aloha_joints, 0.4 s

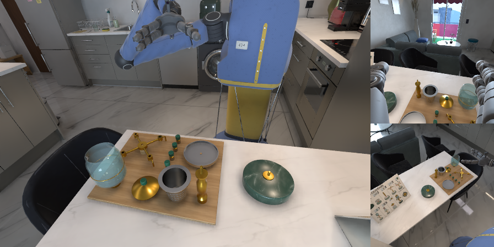R joints 65 54 -23 141 -78 -37 -139, 721 -202 1221, 91 37 -18, 37 -93 -4, 152, tips 0 -92 177, 15 90 178, -15 90 178. Torso joints 545. Base. Camera 1258 102 1343, -72 -36 -59, -40 92 -7
[1.143, 0.937, -0.408, 2.466, -1.355, -0.638, -2.420, 1.00, 0.000, -0.092, 0.177, 0.015, 0.090, 0.178, -0.015, 0.090, 0.178, 0.545, 0.000, 0.000, 0.000]

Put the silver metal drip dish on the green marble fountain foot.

[1.294, 0.931, -0.575, 2.473, -1.468, -0.672, -2.240, 1.00, 0.000, -0.092, 0.177, 0.015, 0.090, 0.178, -0.015, 0.090, 0.178, 0.544, 0.000, 0.000, 0.000]
